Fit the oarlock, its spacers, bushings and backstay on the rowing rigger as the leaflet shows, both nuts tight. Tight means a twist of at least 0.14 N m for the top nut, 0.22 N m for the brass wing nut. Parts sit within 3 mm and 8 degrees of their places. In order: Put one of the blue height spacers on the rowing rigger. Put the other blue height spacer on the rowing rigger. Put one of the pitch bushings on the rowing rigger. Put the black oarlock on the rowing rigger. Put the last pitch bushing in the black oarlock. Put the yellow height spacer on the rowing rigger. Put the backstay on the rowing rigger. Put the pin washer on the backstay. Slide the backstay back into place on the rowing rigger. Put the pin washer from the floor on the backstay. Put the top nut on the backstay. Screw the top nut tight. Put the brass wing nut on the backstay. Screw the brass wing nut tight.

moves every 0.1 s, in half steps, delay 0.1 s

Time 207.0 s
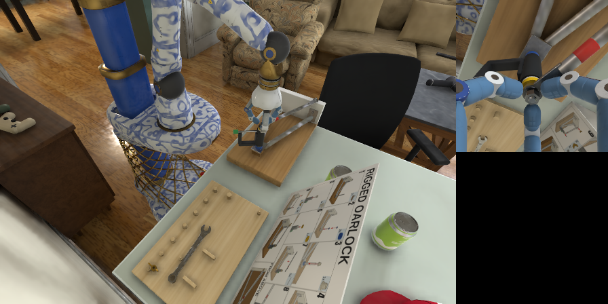C548 R530623389501600500589499454021t500481633i516509633m484510632e462531425

R500500500500394500500
R500500500500394498500
R500500500500394498500
R500500500500394500500
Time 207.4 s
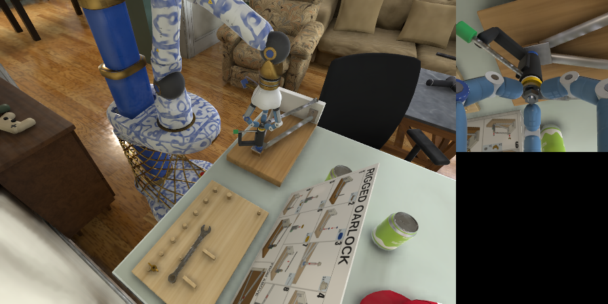C548 R530623389501600500594499533021t500481633i516509633m484510632e462531424

R500500500500394500500
R500500500500396498500
R500500500500396498500
R500500500498394500500
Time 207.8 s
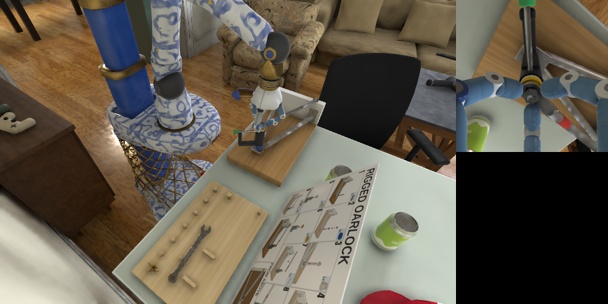C548 R530623389501600500541499591021t500481633i516509633m484510632e462531424

R500500500498402500500
R500498500500440500500
R500498498500478500500
hold
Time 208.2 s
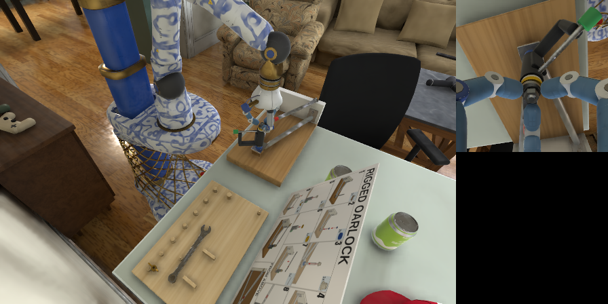C548 R530623389501600500475500597021t500481633i516509633m484510632e462531423

hold
Rt500503500i497499500m502499500
Rt500505500i495498500m504497500
hold
Rt500504500i495498500m504497500
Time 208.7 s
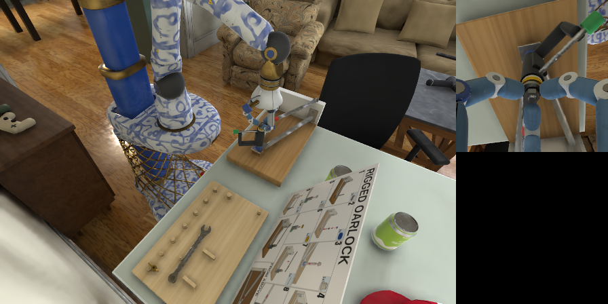C548 R530623389501600500475500597017t500484633i514508633m485509632e462531423

Rt500504500i496498500m504498500
Rt500501499i497498498m503499499
Rt500505496i492495493m508496494
Rt500508492i487492488m512493489
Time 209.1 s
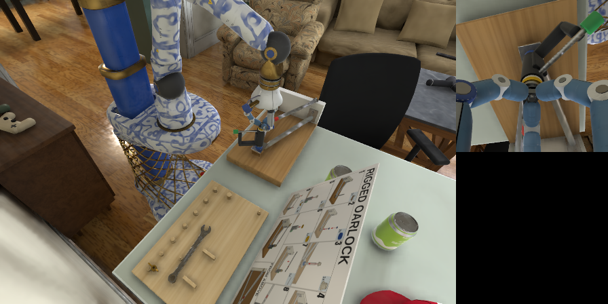C548 R530623389501600500475500597010t500487633i511507633m489507633e462531423

Rt500508494i488493490m511493491
Ri489494492m510494492
Rt500507496i490494493
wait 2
R500498500500544500500
R500500500500588500500t500506496m509494493
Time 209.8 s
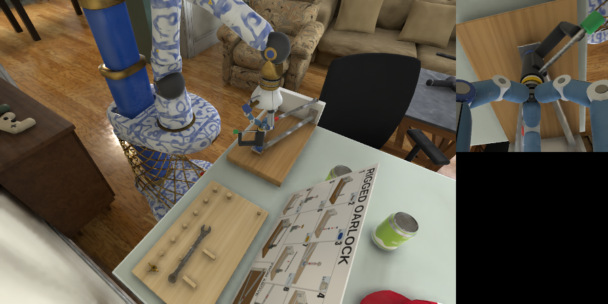C548 R530623389501600500475500597008t500488631i510506632m490506631e462531423

R500500500500600500500i489494492m510494493
R500498500500602500500t500508494i488493490m511493491
R500498500500602502500t500509494i487493490m513492490
R500498500502602502500t500510493i486492489m513492489
